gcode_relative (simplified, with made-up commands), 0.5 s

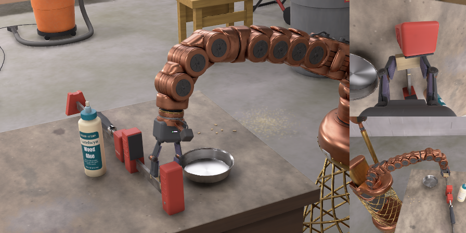R 687 417 86, 14 23 -96, 86 45 23, 51. Camera 632 1598 812, 2 -90 -44, -100 0 -4

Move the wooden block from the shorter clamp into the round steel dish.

G91 G1 X-62.6 Y-67.3 Z12.8 A-2.4 B1.9 C0.0 S45.5
